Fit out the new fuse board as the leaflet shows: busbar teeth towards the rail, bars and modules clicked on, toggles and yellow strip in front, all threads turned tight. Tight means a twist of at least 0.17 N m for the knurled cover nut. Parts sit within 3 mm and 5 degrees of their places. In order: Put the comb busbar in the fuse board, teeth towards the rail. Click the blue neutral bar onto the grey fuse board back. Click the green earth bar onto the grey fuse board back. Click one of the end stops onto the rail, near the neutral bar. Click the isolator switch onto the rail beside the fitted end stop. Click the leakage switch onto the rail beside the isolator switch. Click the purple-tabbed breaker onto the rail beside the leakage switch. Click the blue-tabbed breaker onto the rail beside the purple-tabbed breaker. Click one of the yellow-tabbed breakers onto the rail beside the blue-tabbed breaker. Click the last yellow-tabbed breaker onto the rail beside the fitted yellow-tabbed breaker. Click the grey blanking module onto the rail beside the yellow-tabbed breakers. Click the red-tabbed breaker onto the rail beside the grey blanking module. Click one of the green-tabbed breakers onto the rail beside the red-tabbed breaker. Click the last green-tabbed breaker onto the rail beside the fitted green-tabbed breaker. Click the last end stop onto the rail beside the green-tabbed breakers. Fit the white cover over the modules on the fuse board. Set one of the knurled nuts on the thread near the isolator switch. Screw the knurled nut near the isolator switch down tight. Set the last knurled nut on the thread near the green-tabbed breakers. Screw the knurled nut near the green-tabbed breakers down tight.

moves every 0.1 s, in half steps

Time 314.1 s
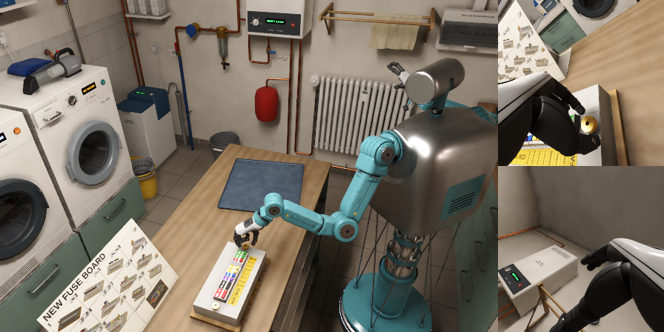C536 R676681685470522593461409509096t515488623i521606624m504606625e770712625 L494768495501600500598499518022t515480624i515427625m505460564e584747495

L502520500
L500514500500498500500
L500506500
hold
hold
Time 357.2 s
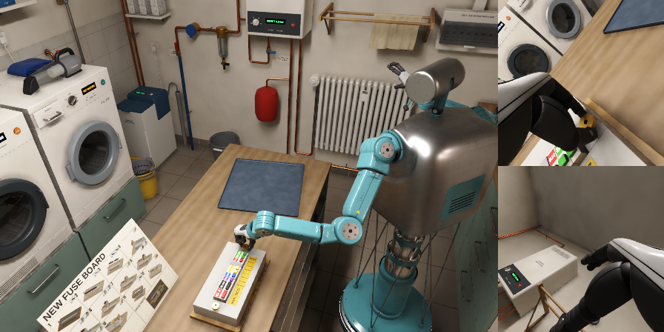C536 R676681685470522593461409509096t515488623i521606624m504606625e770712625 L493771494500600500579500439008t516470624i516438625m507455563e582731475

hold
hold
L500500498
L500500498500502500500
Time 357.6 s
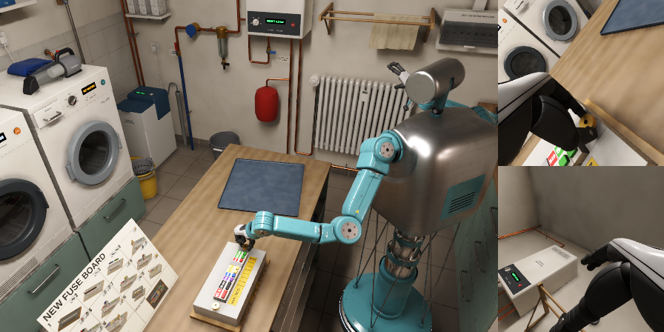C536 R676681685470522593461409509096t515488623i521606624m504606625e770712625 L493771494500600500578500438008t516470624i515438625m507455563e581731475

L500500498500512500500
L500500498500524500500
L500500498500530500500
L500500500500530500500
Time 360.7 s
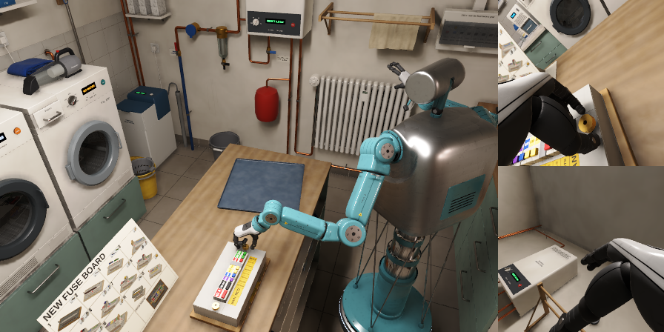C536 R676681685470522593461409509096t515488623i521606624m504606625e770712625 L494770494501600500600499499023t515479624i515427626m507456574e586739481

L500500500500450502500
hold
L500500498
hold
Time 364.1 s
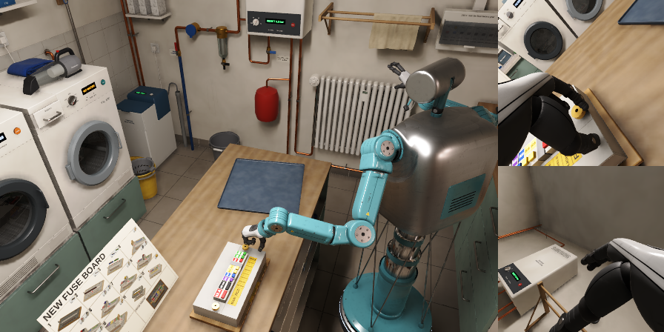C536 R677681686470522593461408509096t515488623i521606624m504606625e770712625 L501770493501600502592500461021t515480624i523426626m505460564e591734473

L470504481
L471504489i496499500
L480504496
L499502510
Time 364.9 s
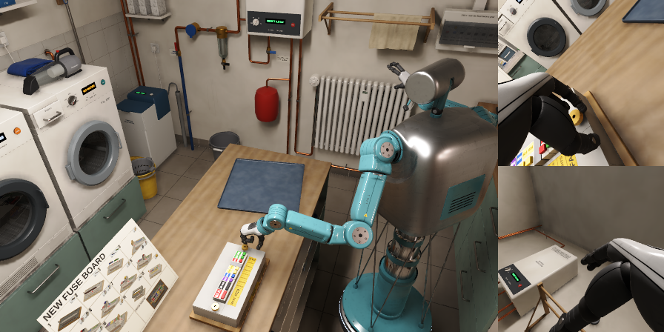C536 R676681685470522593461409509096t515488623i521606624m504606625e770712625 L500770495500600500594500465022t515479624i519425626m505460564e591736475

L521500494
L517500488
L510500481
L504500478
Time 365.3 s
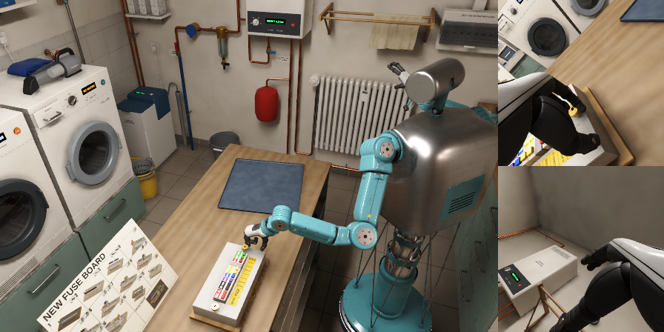C536 R676681685470522593461409509096t515488623i521606624m504606625e770712625 L503770493500600500594500465022t515479624i518424626m505460564e594736474

L497500475i498500500
L487500474i497499500
L478502480
L475502485
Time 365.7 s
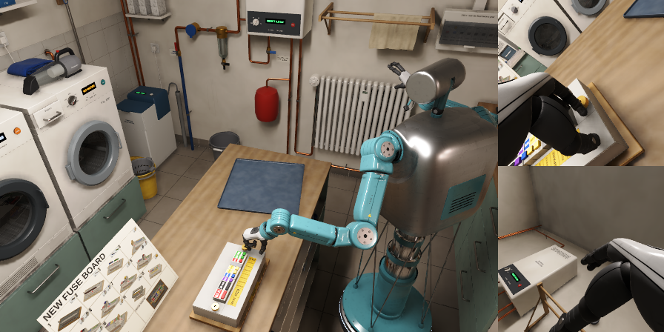C536 R676681685470522593461408509096t515488623i521606624m504606625e770712625 L502770488500600500594500465018t515479624i517433625m505460564e593735473

L485502490i498492501
L494500495
L500490498i499492501
L495482506500494500500
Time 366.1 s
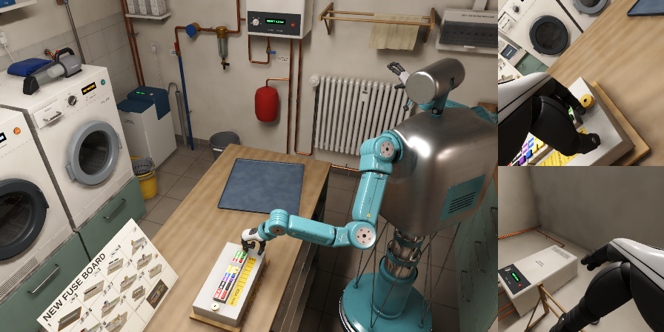C536 R676681685470522593461409509096t515488623i521606624m504606625e770712625 L501768487500600500594499466021t515479624i515428626m505460564e592734472

L471486529500466498500
L450494549500434498500
L459498544500424502500
L484502518498432502500
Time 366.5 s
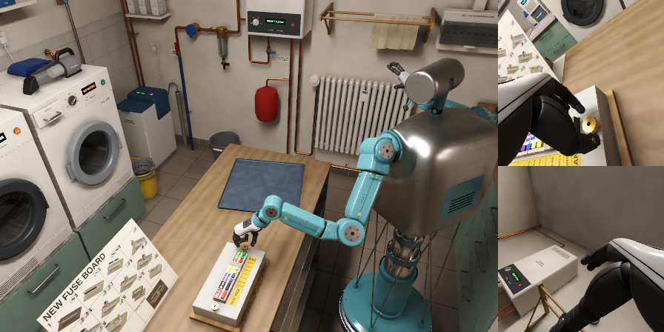C536 R676681686470522593460409509096t515488623i521606624m504606625e770712625 L493767495501600500600499510022t515479624i515425626m505460564e586737479

L500512502500458502500
L500520498
L500518500
hold
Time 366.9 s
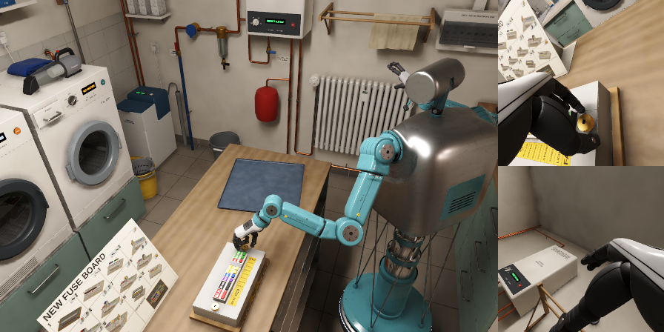C536 R676681685470522593461409509096t515488623i521606624m504606625e770712625 L494770494501600500598499522022t515479624i515425626m505460564e586740483

hold
hold
L498500496500536500500
L499498492500572500500
L505498476500578500500
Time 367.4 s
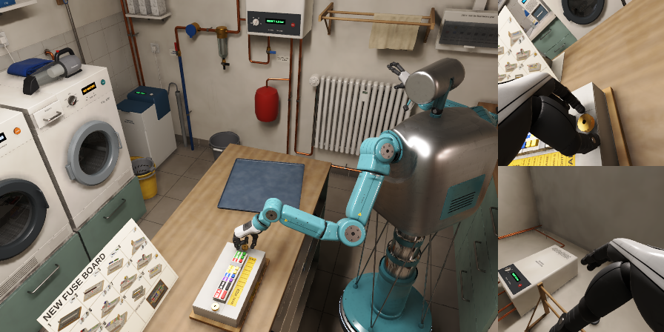C536 R676681685470522593461409509096t515488623i521606624m504606625e770712625 L494770494501600500600499497022t515479624i515425626m505460564e586737478

L510498467502566500500
L512498483502540502500
L511498505
L510498519500502500500
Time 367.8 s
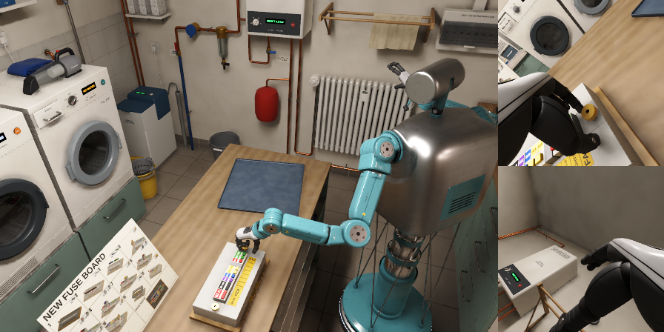C536 R676681685470522593461409509096t515488623i521606624m504606625e770712625 L496770491499600500594500466022t515479624i515424626m505460564e588732472

L508500521i499500500
L512500519i499501500
L516500516
L521500510i499501500
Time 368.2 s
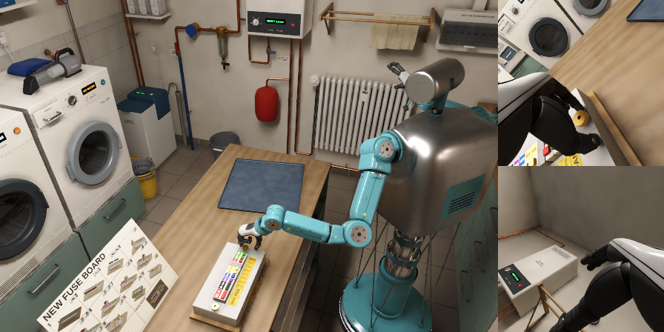C536 R676681685470522593461409509096t515488623i521606624m504606625e770712625 L498770495500600500594500466024t515479624i514421626m505460564e590733473

L521502506
L515502514i500502500
L500502518i500502500
L474500503
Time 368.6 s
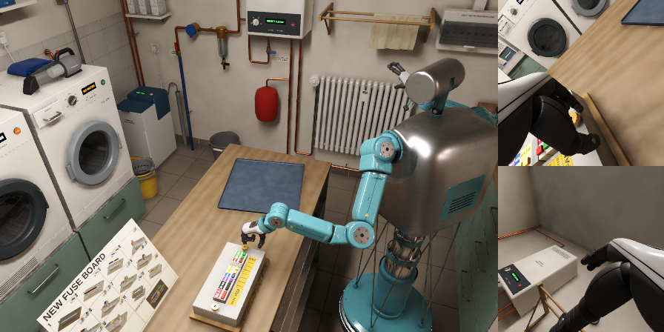C536 R676681685470522593461409509096t515488623i521606624m504606625e770712625 L501770497500600500594500466024t515480624i513421626m505460564e591735473

L454500479i500499500
L466498460
L491498455
L509498477
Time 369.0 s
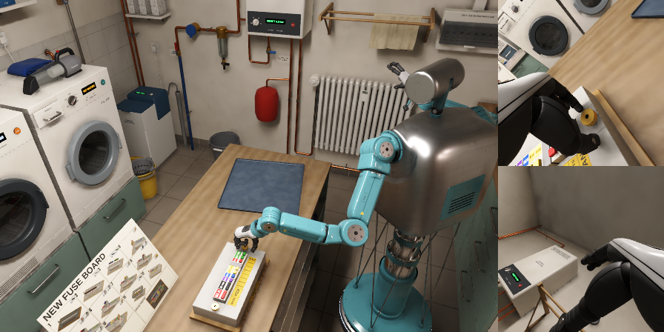C536 R676681685470522593461409509096t515488623i521606624m504606625e770712625 L494770491500600500594500466025t515480624i513420626m505460564e586732473

L514500504
L510502517
L508502519
L510500517
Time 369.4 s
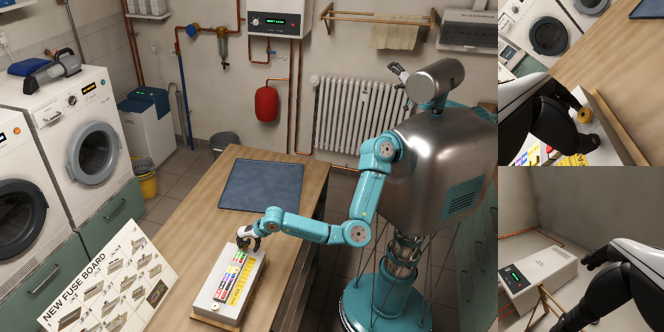C536 R676681685470522593461409509096t515488623i521606624m504606625e770712625 L497770493500600500594500466025t515480624i513420626m505460564e588733473

L514500516
L519500512
L521500508i500501500
L513500513i499500500
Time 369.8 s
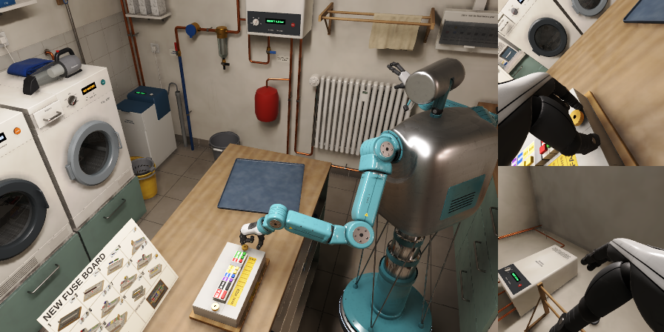C536 R676681685470522593461409509096t515488623i521606624m504606625e770712625 L500770495500600500594500466026t515480624i513418626m505460564e591734473

L500500518i500501500
L474500503
L454500481
L466500460i500499500
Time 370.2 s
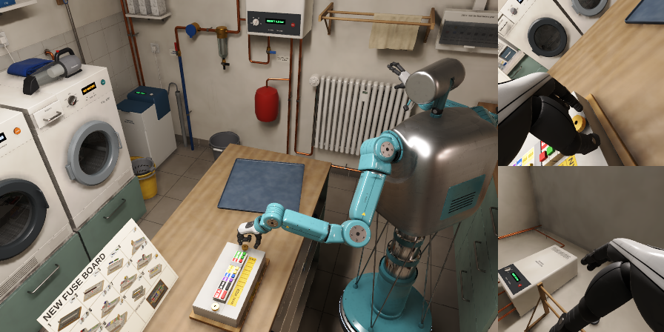C536 R676681685470522593461409509096t515488623i521606624m504606625e770712625 L496770496500600500594500466025t515480624i513419626m505460564e587733474

L491498453
L509498475
L514500504
L510502519
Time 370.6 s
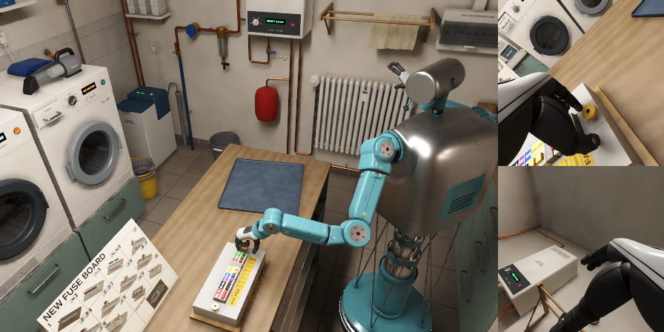C536 R676681685470522593461409509096t515488623i521606624m504606625e770712625 L496770491500600500594500466026t515480624i513418626m505460564e588732472

L508500521
L510500517
L515500514
L519500512
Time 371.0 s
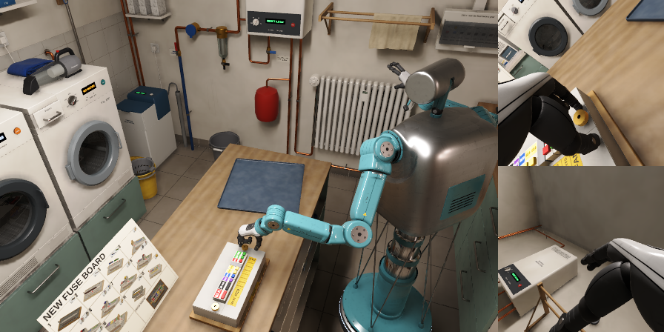C536 R676681685470522593461409509096t515488623i521606624m504606625e770712625 L498770494500600500594500466026t515480624i513417626m505460564e590733473

L521500508
L513500513
L498500518
L474502503i499500500
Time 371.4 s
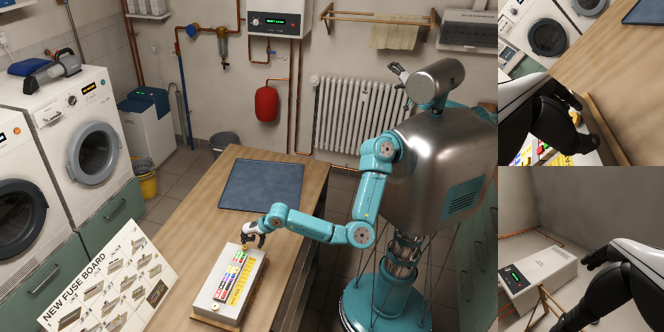C536 R676681685470522593461409509096t515488623i521606624m504606625e770712625 L501770497500600500594500466026t515480624i513417626m505460564e591734473

L454500483500496500500
L460500480500474500500
L481500486500448500500e493522527
L497500494500426500500
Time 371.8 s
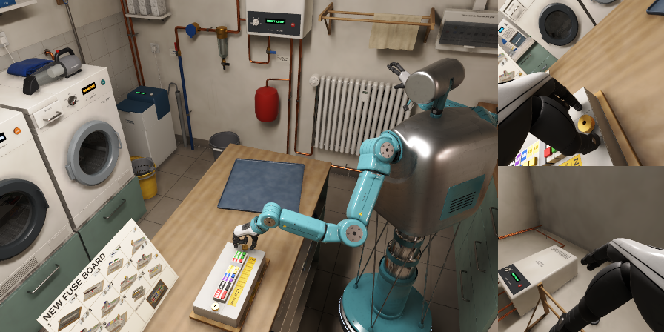C536 R676681685470522593461409509096t515488623i521606624m504606625e770712625 L493770494501600500599499484026t515480624i513417626m505460564e586735476

L500500498500420502500
L498500500498448502500
hold
L500500500500496500500
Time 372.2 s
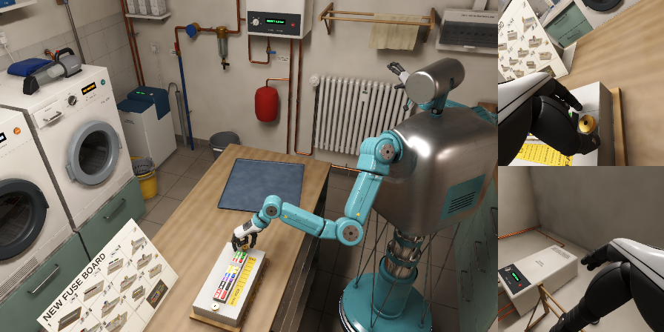C536 R676681685470522593461409509096t515488623i521606624m504606625e770712625 L493770494500600500598500522026t515480624i513417626m505460564e585740483

L502500500
hold
Lt500499500i503497499m501497510
L500500500498502500500t500497500i503499499
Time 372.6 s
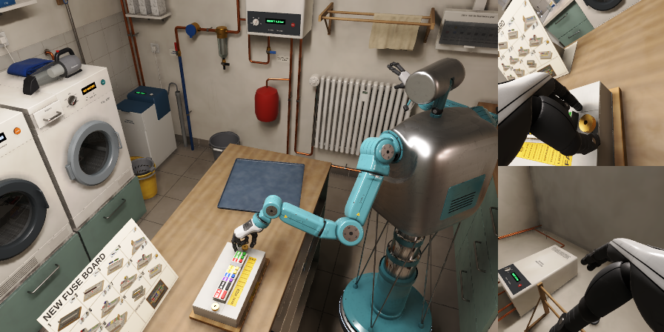C536 R676681685470522593461409509096t515488623i521606624m504606625e770712625 L493770494500600500597500523026t515479624i513416626m505459566e586740483

Li502500499
L500500500t500497500i501505500
Lt500498500i500505500
Lt500498500i500506500
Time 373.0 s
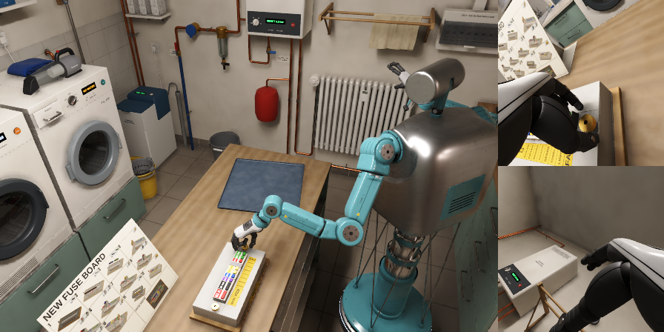C536 R676681685470522593461409509096t515488623i521606624m504606625e770712625 L493770494500600499598500522023t515476624i515419625m506457574e586740483

Lt500498500i500505500
Li500505500
Lt500498500i500505500
Lt500498500i500505500
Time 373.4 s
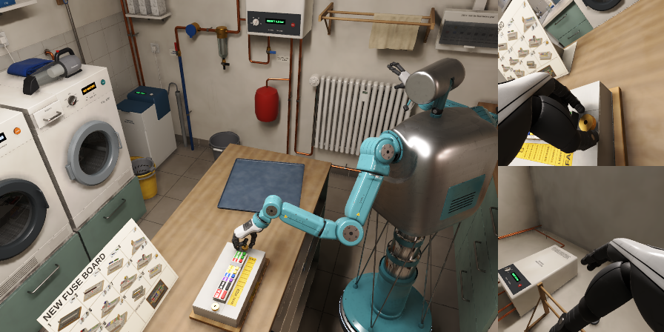C536 R676681685470522593461409509096t515488623i521606624m504606625e770712625 L493770494500600499598500522018t516474624i515425625m506457574e586740483

Lt500497500i500504500
Li500504500
L500500500500502500500t500497500i500504500
L500500500500512500500t500497500i500504500
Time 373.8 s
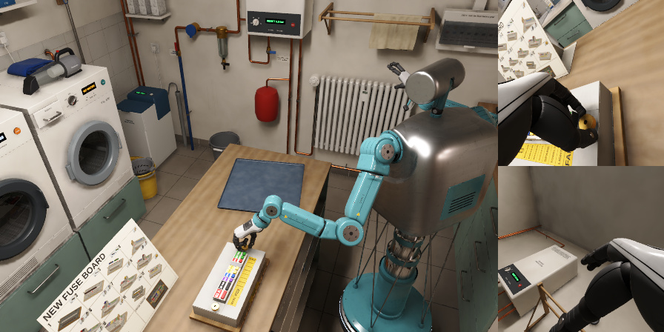C536 R676681685470522593461409509096t515488623i521606624m504606625e770712625 L493770494500600499598500520013t516472624i516430625m506457574e586740482

L500500500500522500500t500502500i500504500
L500500498500526500500i500504500
L500500498500528500500t499502500i499504500
L500500500500528500500i500505500
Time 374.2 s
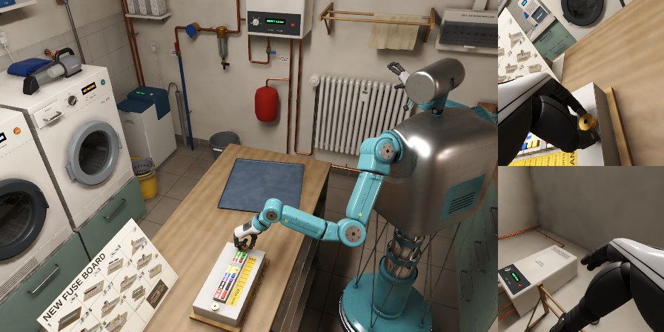C536 R676681685470522593461409509096t515488623i521606624m504606625e770712625 L493770494500600499600500501013t515474624i515434626m506457574e587738479

L500500500500528500500t500497499i500503499
L500500500500528500500t501487497i502512496m500500498
L500500500500528500500t502477493i503521492m500500497
L500500500500528500500t503472489i505528488m500500497
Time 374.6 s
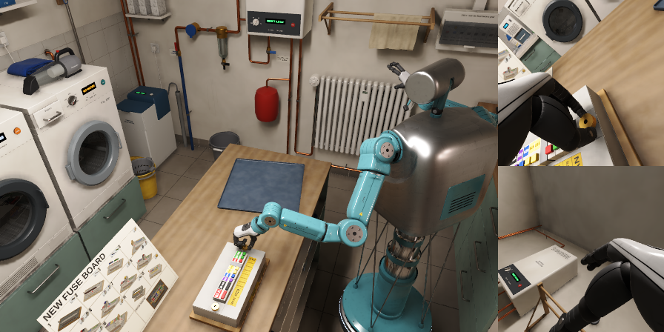C536 R676681685470522593461409509096t515488623i521606624m504606625e770712625 L493770493500600499598500480007t516469623i515437625m506457572e586735476

L500498500502526500500m500500497
L500498500502516500500t502473489m500500497
Li505528488m500500497
Lm500500497
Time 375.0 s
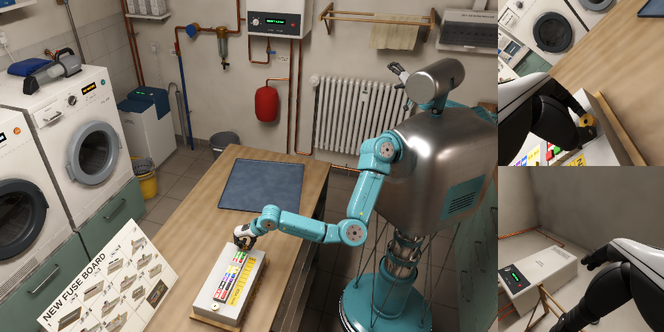C536 R676681685470522593461409509096t515488623i521606624m504606625e770712625 L493770493500600500595500470007t516468623i516437625m506456569e586733474

Lm500500497
L500498500500502500500
L500498500500514500500m500500497
L500500502500524500500
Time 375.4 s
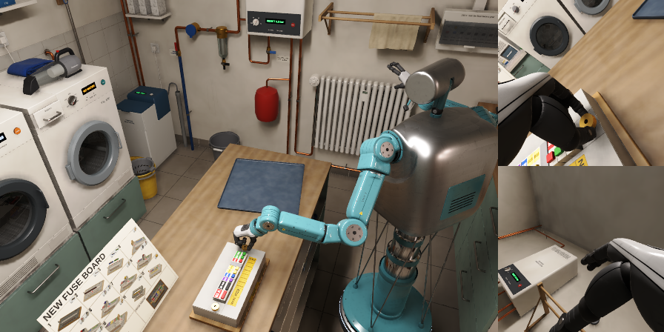C536 R676681685470522593461409509096t515488623i521606624m504606625e770712625 L493770493500600500593500464007t515469623i517437625m506456565e585732474

L500500502500530500500
L500498502500532498500t504473489i503527488m500499498
L500498500500532498500t504477492i502523491
L500500500500528500500
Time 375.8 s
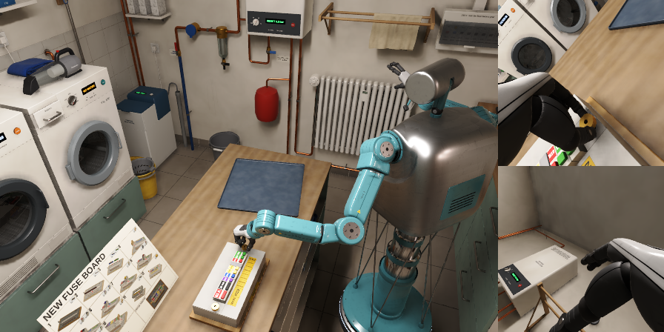C536 R676681685470522593461409509096t515488623i521606624m504606625e770712625 L493770493500600500583500443008t516469624i515437625m506455563e582729473

L500498500500518500500
hold
hold
L502500502500512500500
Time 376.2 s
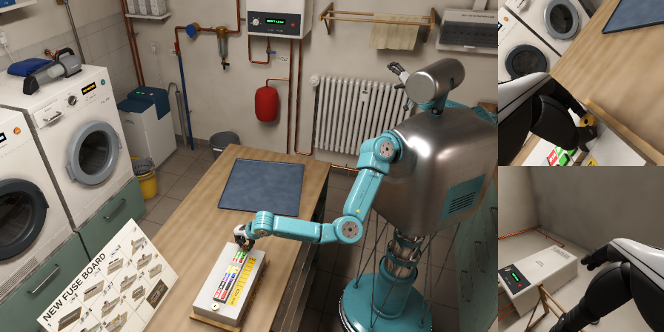C536 R676681685470522593461409509096t515488623i521606624m504606625e770712625 L493770493500600500579500438007t517469624i515437625m506455563e581728473

L502500502500526500500
L500500502500530500500t502476491i505525490
L502500502500530500500t502473489i505527488
L502500502500532500500i503528488
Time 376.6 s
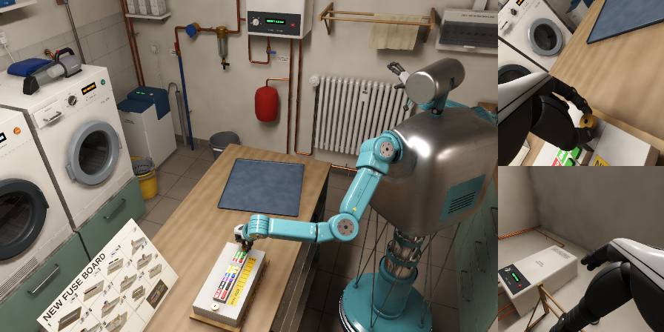C536 R676681685470522593461409509096t515488623i521606624m504606625e770712625 L493770494500600500563500422006t511468623i523438625m506455563e577726473

L502500502500530500500t508473489
L500498500500518500500t510476491i500524490
Lt508472488i505526488
hold
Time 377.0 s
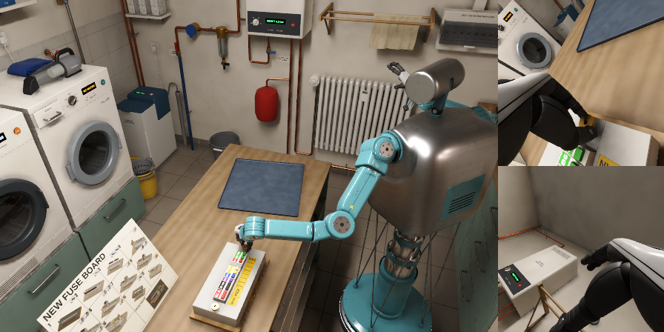C536 R676681685470522593461409509096t515488623i521606624m504606625e770712625 L493770494500600500554500416007t517469624i516437625m506455563e574724474

Lt504472488
Lt502479492i503521492
Lt500493498i500507498
Lt500501500i499500500
Lt500501500i499499500
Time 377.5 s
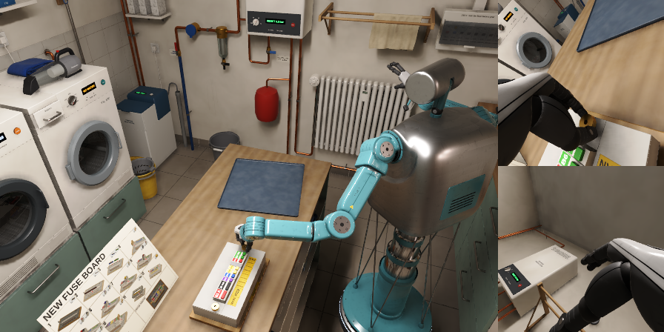C536 R676681685470522593461409509096t515488623i521606624m504606625e770712625 L493770494500600500554500416009t517470624i516436625m506455563e574724474

L500500500t500502500i500498500
Lt500502500i500498500
Lt500506500i500495500m500500502
Lt500507500i500494500m500501506
Lt499505500m500502507
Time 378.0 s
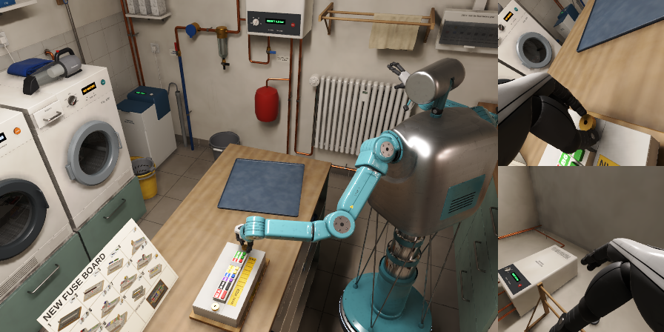C536 R676681685470522593461409509096t515488623i521606624m504606625e770712625 L493770494500600500554500416017t516476624i516431625m506456565e574724474

Lm500501507
Li499499500m500500505
L502500500498498500500m500499504
L502500500498492500500
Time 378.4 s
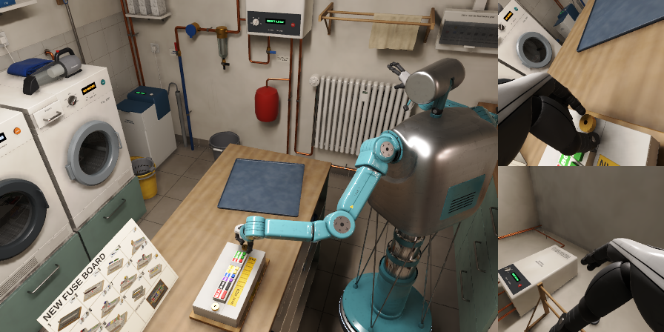C536 R676681685470522593461409509096t515488623i521606624m504606625e770712625 L493770494500600500555500416021t516478624i515428625m506457573e574724474

L502500500500468500500
L500500500500442500500
L500500500500430500500
L500500500500428502500
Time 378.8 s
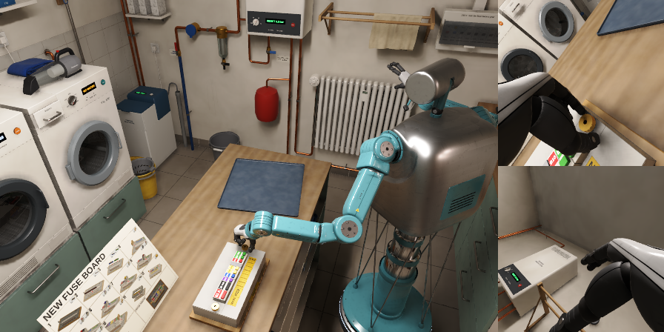C536 R676681685470522593461409509096t515488623i521606624m504606625e770712625 L493770494501600499581499441021t515478624i515428625m506456574e581728472

L500500502500426502500
L500500502502426500500
L500500500502426500500
L500500500500426500500
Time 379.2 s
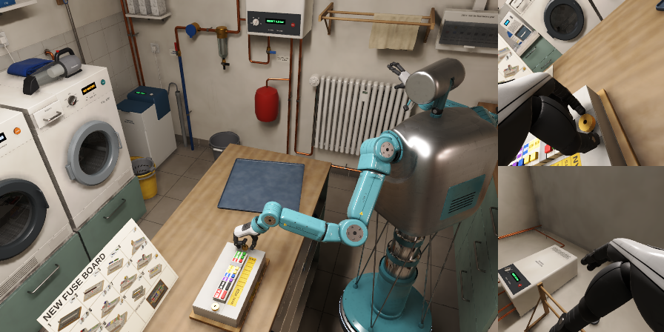C536 R676681685470522593461409509096t515488623i521606624m504606625e770712625 L493770494501600500600499491021t515478624i515428625m506456574e586734475

L500500500500428502500
L500500500500432502500
L500500500498456500500
hold
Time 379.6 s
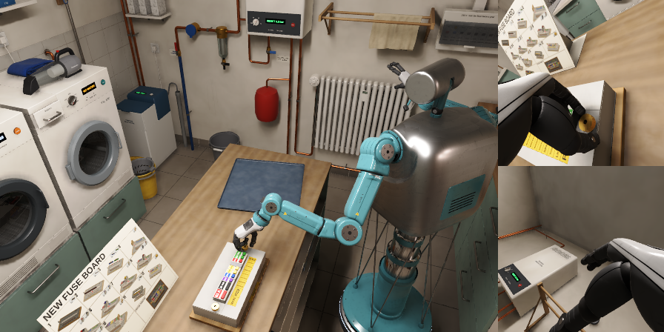C536 R676681685470522593461409509096t515488623i521606624m504606625e770712625 L493770494500600500593500536021t515478624i515428625m506456574e585740483

hold
L500500498500500500500
L498500500t500498500i500503500
L498500500t500496500i500505500
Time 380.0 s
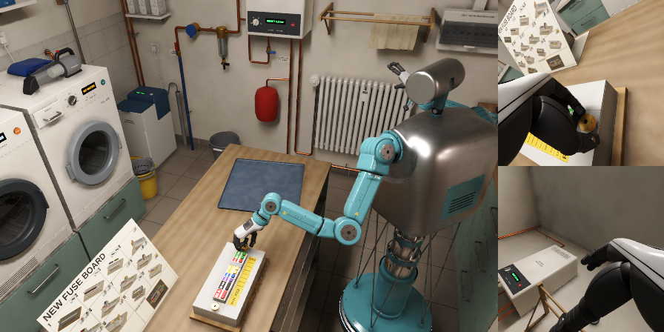C536 R676681685470522593461409509096t515488623i521606624m504606625e770712625 L493770494500600499593500537020t516477624i515429625m506456574e584740483

L498500500502500500500i500505500
Lt499497500i500505500
Lt499497500i500505500
Li500505500
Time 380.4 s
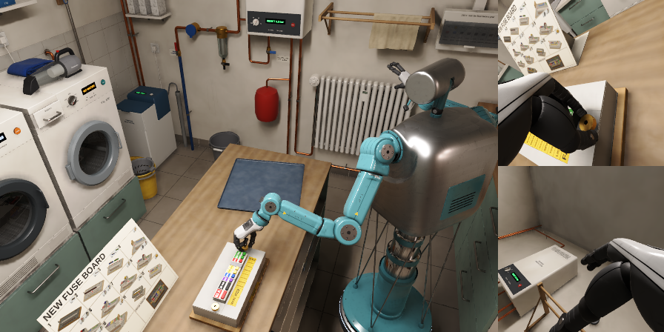C536 R676681685470522593461409509096t515488623i521606624m504606625e770712625 L493770494500600500593500537012t515473624i515435626m506456574e584740483

Lt500497501i500506500
Lt500497501i500501500
L500500500500504500500t501500500i500503499
L500500500500516500500t501489497i502513496m500500499
L500500500500530500500t502478492i504525491m500500497
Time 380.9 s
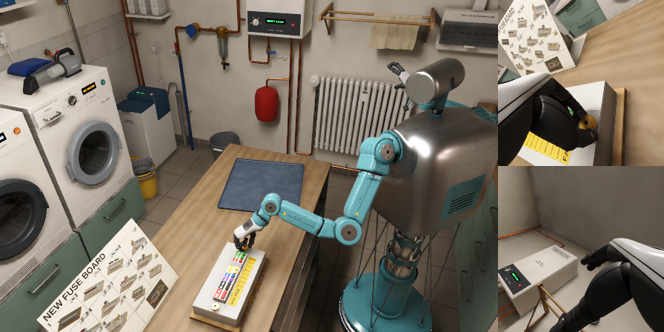C536 R676681685470522593461409509096t515488623i521606624m504606625e770712625 L493770494500600500595500533010t515472624i515436626m506456574e585739482

L500500500500538500500t503470488i506531486
L500500500500538500500m500500497
L500500500500538500500t503471488i506531486m500500497
L500500500500538500500m500500497
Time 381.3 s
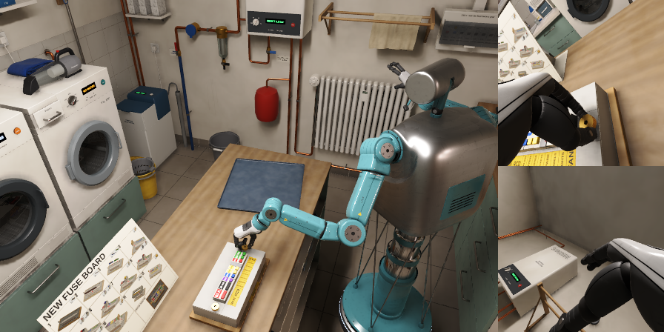C536 R676681685470522593461409509096t515488623i521606624m504606625e770712625 L493770494500600500600500505008t516470624i515438625m506456570e586736477

L500500500500538500500m500500497
L502500500500538500500t502477492i505524490m500500497
L502500500500538500500t501485495i503517494m500500497
L500500500500538500500t501486496m500500497
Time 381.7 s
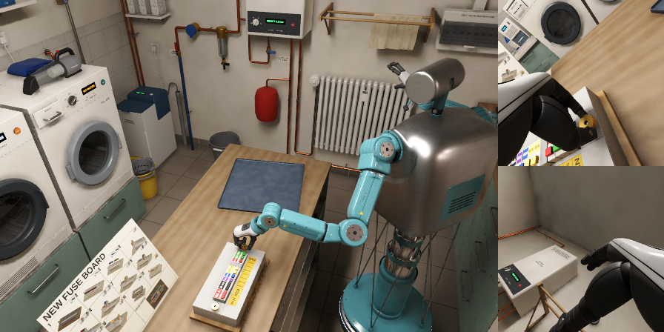C536 R676681685470522593461409509096t515488623i521606624m504606625e770712625 L493770494500600500597500477008t515470624i515438626m507456566e586732473

L500500500500538500500t501482495i504520493m500500497
L502500500500538500500t501480494i503521492m500500497
L502500500500538498500t501479493i503523491m500499498
L502500500500538498500t502479493
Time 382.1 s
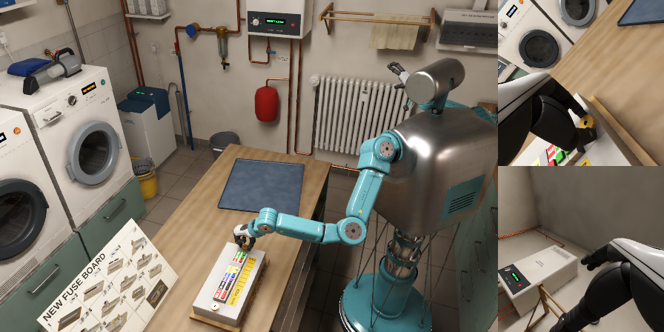C536 R676681685470522593461409509096t515488623i521606624m504606625e770712625 L493770494500600500587500450009t514470624i515438626m507456563e583728471

L500500500500538500500t503476491i505525489
L500500500500538500500t504473490i506528488
L502500500500538500500t504472489i506529487
L502500500500538500500
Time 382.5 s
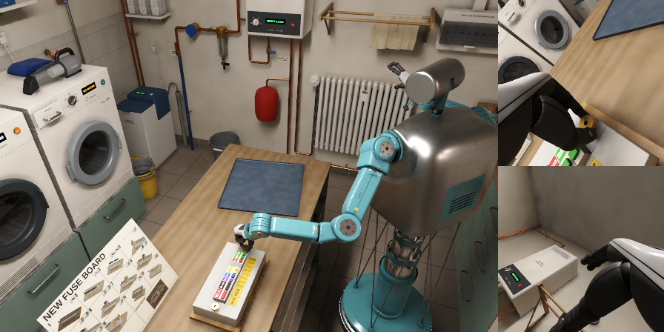C536 R676681685470522593461409509096t515488623i521606624m504606625e770712625 L493770494500600500569500428009t515470624i515438625m507455563e578725472

L500500498500538500500
L500500500500536500500t504471488i506530486
L500500500500522500500
Lt503474490i505528488
